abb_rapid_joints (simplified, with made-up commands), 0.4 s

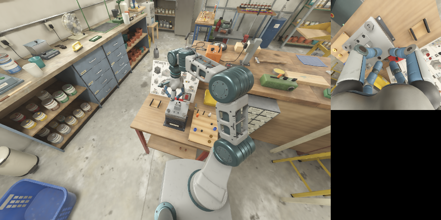R joints 27 -68 25 79 0 76 42, 533 204 220, -1 0 -100, 100 -1 -1, 34, tips 0 -27 158, 27 0 157, 0 27 158, -26 0 157. Torso joints 579. Base. Camera 14 175 747, 60 10 -80, 16 -99 0
MoveAbsJ [27.1,-67.6,25.1,79.1,-0.5,76.1,41.7], v10, fine, tool0;
g_MoveTo 34.4;
Set_thumb [0.0,-26.6,157.9];
Set_index [26.7,0.0,157.2];
Set_middle [0.0,26.8,157.8];
Set_ring [-26.4,0.0,157.4];
Set_torso [579.3];
Set_base [0.0,0.0,0.0];

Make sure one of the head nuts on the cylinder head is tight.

MoveAbsJ [25.9,-66.3,29.6,77.7,0.4,72.9,24.0], v100, fine, tool0;
g_MoveTo 34.3;
Set_index [26.9,0.0,156.7];
Set_middle [0.0,26.7,157.9];
Set_ring [-25.9,0.0,157.3];
